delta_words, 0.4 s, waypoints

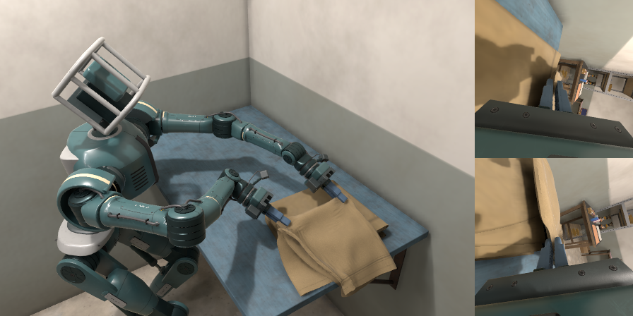R 99 816 867, 78 45 -43, 24 -86 -45, 5. L 285 818 964, 67 50 -55, 25 -85 -47, 6. Base. Camera 917, -3 56 83, 100 5 0

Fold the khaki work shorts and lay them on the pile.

R right 1 away 21 tipaway 0 close 5 L right 1 away 21 tipaway 0 close 6 B500500500
